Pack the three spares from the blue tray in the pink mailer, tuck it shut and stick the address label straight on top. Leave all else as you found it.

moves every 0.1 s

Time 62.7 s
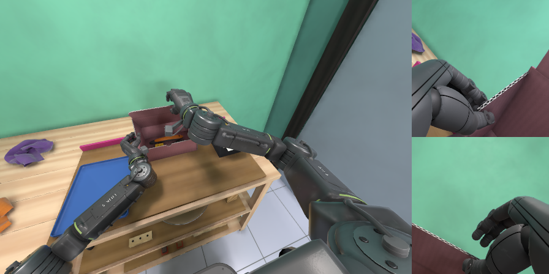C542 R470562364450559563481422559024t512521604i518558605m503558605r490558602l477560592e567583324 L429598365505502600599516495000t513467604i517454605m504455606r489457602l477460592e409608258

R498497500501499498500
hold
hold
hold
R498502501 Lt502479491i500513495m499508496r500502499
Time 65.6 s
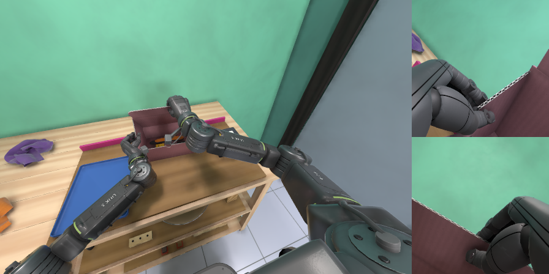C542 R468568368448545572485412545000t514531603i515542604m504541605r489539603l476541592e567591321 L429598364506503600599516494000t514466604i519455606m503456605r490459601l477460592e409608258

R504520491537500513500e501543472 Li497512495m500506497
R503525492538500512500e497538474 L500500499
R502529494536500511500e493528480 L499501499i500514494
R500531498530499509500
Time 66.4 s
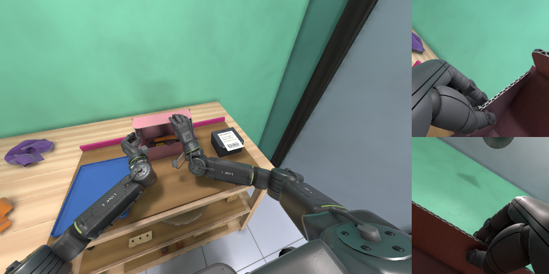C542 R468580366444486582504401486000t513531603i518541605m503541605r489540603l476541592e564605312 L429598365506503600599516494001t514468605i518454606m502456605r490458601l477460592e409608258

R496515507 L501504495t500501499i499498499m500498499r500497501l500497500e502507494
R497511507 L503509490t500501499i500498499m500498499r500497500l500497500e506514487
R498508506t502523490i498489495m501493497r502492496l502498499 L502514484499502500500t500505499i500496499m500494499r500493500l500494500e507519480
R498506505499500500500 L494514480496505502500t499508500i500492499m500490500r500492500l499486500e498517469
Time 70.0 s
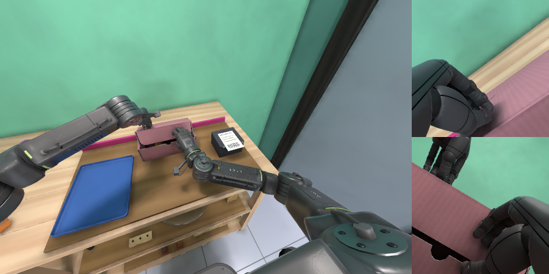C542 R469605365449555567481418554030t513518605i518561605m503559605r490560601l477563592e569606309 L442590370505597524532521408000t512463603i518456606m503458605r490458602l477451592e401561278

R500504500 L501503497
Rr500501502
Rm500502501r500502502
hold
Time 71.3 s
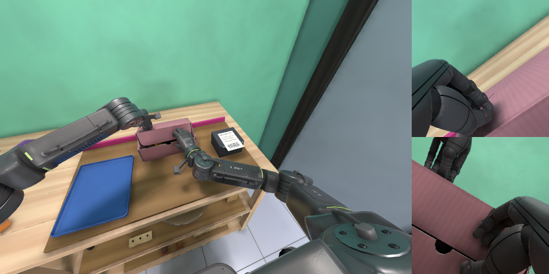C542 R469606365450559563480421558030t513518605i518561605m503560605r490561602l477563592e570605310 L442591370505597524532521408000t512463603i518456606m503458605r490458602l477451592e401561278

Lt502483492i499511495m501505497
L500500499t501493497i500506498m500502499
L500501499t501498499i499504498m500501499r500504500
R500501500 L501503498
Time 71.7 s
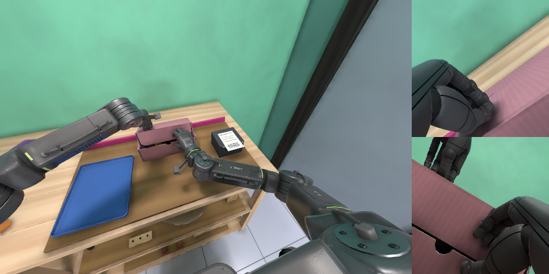C542 R469606365450559563480421558030t513518605i518561605m503561605r490561602l477563592e570605310 L442592370505597524532521408000t512461602i519456605m504458605r490459602l477452592e401562278

R500503500 L501506497500499500500t501496499
R501505499r499503501 L502511495r500499499
R503505497501500500500 L502516494
R505504495502500500500 L503519493500499500500
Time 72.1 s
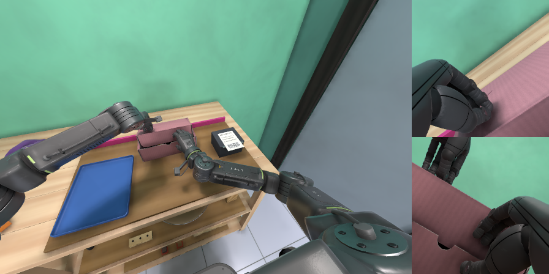C542 R469607364450559563480421558030t513518605i518561605m504560605r489561602l477563592e570606309 L443594369504597524533521408000t512461603i518455605m504457605r490459601l477452592e400563278

R508502493504500500500m499503501 L503522494e499508498
R511498491507502501500 L503524494
R516496488510503501500 L502524495
R522495484512504501500 L502524495t501495498i499506498l500501500
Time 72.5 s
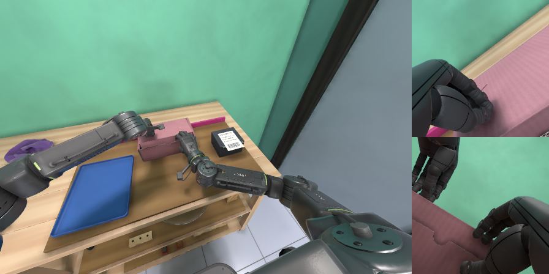C542 R473607362451554568481417552031t513518605i518561605m503563606r489564603l477563592e573608306 L444601367504597524533521408000t512461603i518455605m504458604r490459601l477452592e400565277

R529496479513505501500m501499500r501500499 L502520495t501494498i499507498m500502500
R535499474512505501500r501498499e529502480 L502517496t501492497m500502499
R540501473511506501500t500505499i500496500m501494499r501494499l500495500 L501513497t502491497i499508497m500503499l500501500
R543503473510506501500m500494499r500495500 L501511498t502490496
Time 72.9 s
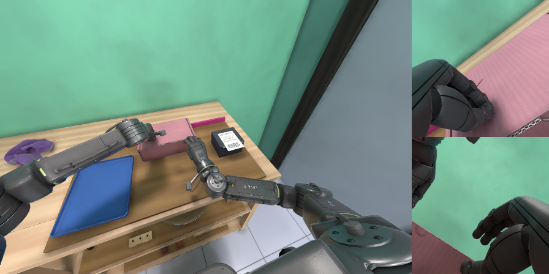C542 R484606354454544577484411542026t513520605i518559605m504559605r490560602l477561592e581609300 L444606366504597524533521408000t512460603i518456606m504457605r490459601l477453592e400568276

R545503475509506500500t500504500i500496501r500495500 Li499509496m500504498
R546503477507506500500t500503500i500499500m500499500 L500503499t502489495r500501500l500501500
R550502479505507499500t501512497i500495498m500498499r500498500 L500498499t501497499i499505498m500502499r500499500
R556502479504508498500t500502499i500497499m500499500e542475481 L500491499t501501500i500502499m500501500
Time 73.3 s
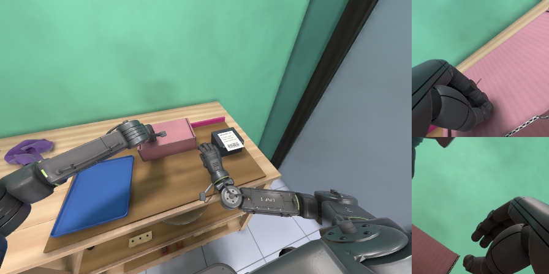C542 R498607348460539583487408536014t513528603i518554604m504556605r490556602l477558592e592606293 L444607366504597524533521408000t512460603i518456606m503457605r490459601l477454592e400569276

R562501480503509498500t499498500i500500501 L498484501499501500500
R565501482502508498500i500502501 L496477506499503500500
R562502489501507498500 L492475513498508501500
R556503499 L487476524496514501500r500499500
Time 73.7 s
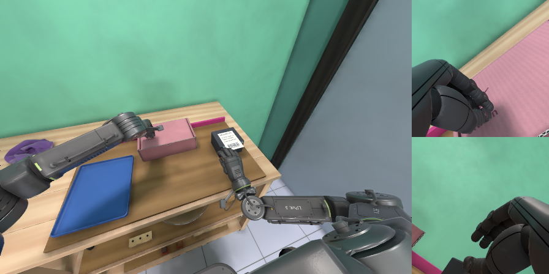C542 R518608343467538587487407535019t512524604i518555605m503555605r490556602l477558592e606595287 L443601369505597522529520406000t512462603i519456605m503457605r490458601l477454592e400566277

R549505508 L482478532495519502500
R544505514 L479480538495522502500
R538505514 L480481536496520502500
R530503512 L484484529497517501500t500499499r500499500
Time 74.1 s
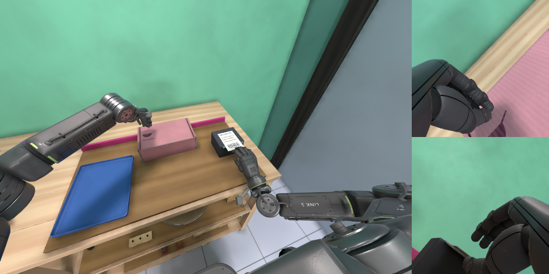C542 R531610347468538587487407535019t512523604i518555605m503555605r490556602l477558592e614583285 L437595379507599514508514401000t512462603i519456605m503457605r490457601l477454592e404561280

R520502507 L489488519499512501500
R511501504 L494493510500507500500
hold
Lr500499501
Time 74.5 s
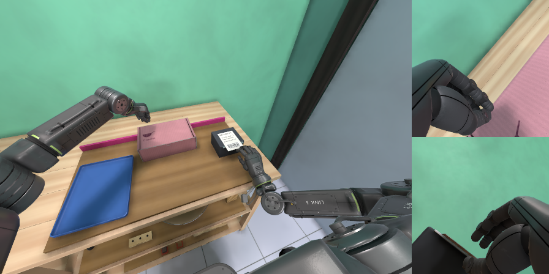C542 R535610349469538587487407536019t512523604i518555605m503555605r490556602l477558592e616579285 L435593383508599513500513401000t512462603i518456605m503457605r490456601l477454592e407560283

R500499499
Lt501499500
Lr500501500
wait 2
R498499499 L499499497
Lr500501500
hold
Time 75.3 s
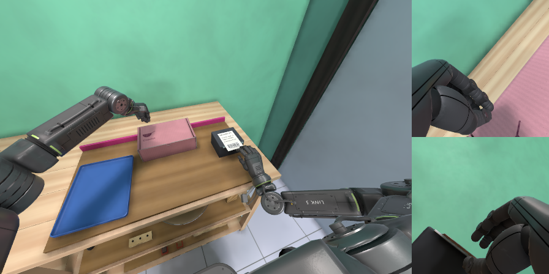C542 R535610349469538587487407536019t512523604i518555605m503555605r490556602l477558592e616579285 L435593383507599513500513401000t512463603i518456605m503458605r490457602l477454592e407560283

hold
hold
R498500503r500497500l500497500 Lr500501500
R496500508t501504500i500498500m500499500
R494500516t500501500r500498500l500498500
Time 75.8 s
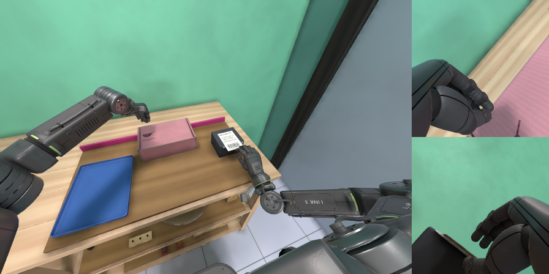C542 R534610350469538587487407536019t513524604i518555605m503555605r490554602l477556592e615580285 L435593383507599513500513401000t512463603i518456605m503458605r490458602l477454592e407560283

R492499521501501500500t500501500i500499500m500500501r500496500l500496500
R492499521t500505499i500497499m500498500r500496500l500496500
R493499518t500503500i500496500m500496500r500496500l500496500
R495499511m500495500r500495500l500495500
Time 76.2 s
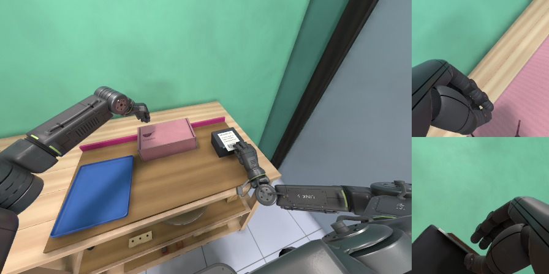C542 R532610356469537588488407535012t513528604i518552605m503553605r490550602l477552592e613584287 L435593383508599513500513401000t512463603i518456605m503458605r490458602l477454592e407560283

Rt500502501i500497501m500495500r500495500l500495500
Ri500496500m500495500r500495500l500495500
Rt500503500i500495500m500495500r500495500l500495500
Rt500504500i500494500m500495500
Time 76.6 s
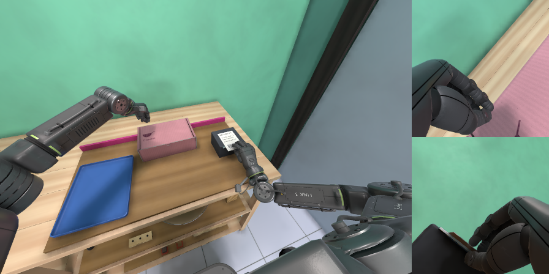C542 R532610358469537588488407535005t513530604i518547605m503547605r490544602l477546592e612584287 L435593383508599513500513401000t512463603i518456605m503458605r490458602l477454592e407560283

Rt500505500i500495500m500495500
Ri500496500m500496500r500500499
Rt500502499m500499499r500499499l500497500
Rt501507497i499496498m500498498l500496500
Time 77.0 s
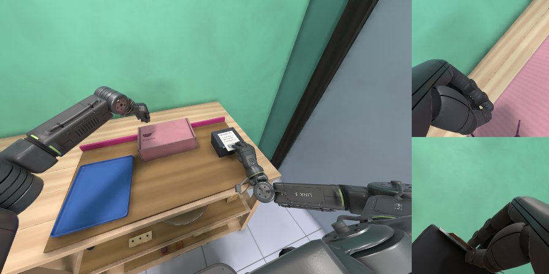C542 R532610358469537588488407535000t513532605i518544606m503544606r489543602l477543592e613584287 L435593383508599513500513401000t512463603i518456605m503458605r490458602l477454592e407560283

R500497499t501508497i499495498
R500492499t501509497m500497499
R500485499i500495498
R500477499
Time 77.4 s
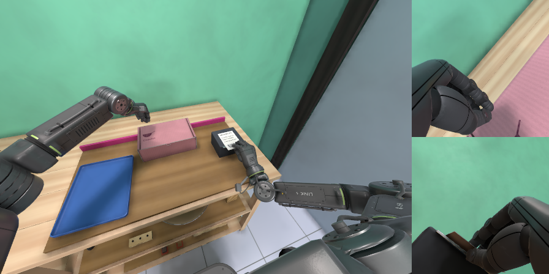C542 R532608358469537588488407535000t513533604i517543606m503544605r489543602l477540592e613583287 L435593383508599513500513401000t512463603i518456605m503458605r490458602l477454592e407560283

R500468498t500507498
R500461498
R499455498i499495498m500497498
R499454499500500499500
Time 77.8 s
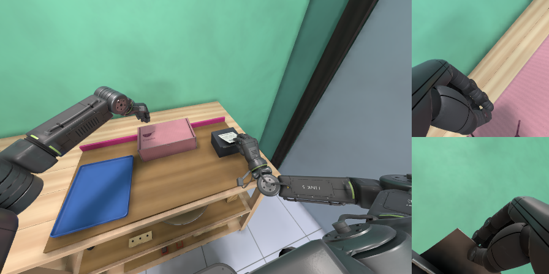C542 R532598358469537588488407535000t513534604i518544605m503544605r489542602l477540592e615577288 L435593383508599513500513401000t512463603i518456605m503458605r490458602l477454592e407560283

R499459499
R499469498
R499480498
hold
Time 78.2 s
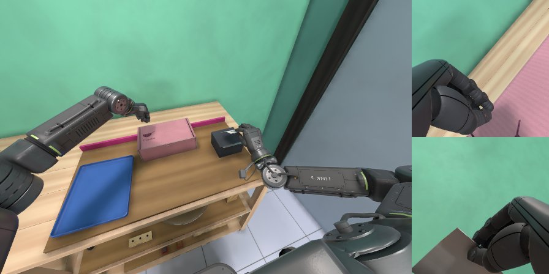C542 R532587358470538587487407536000t512534604i517544605m503543605r489542602l477540592e617570288 L435593383508599513500513401000t512463603i518456605m503458605r490458602l477454592e407560283

hold
hold
hold
R491499501
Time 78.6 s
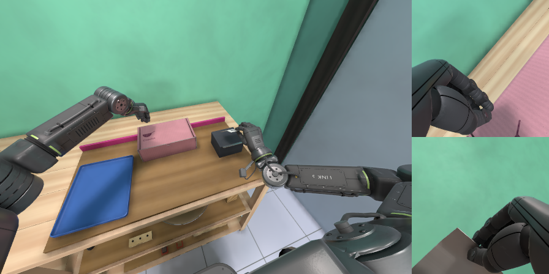C542 R532586358470538588487407535000t512534604i517544605m503543605r489542602l477540592e617570288 L435593383508599513500513401000t512463603i518456605m503458605r490458602l477454592e407560283

R479500504e488526511
R459500510 Le501498501
R442500514
R428500517
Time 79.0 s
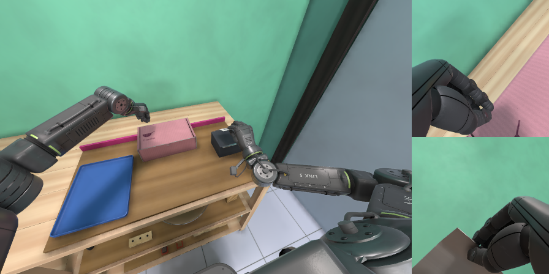C542 R522587361470538588487407535000t512534604i517544605m503543605r489542602l477540592e611581293 L435593383507599513500513401000t512463603i518456605m503458605r490458602l477454592e407559283

R421500518 Lt501498500i499503499
R417500518500499500500e422554537
R416499518e419541535
R416499518e417530532
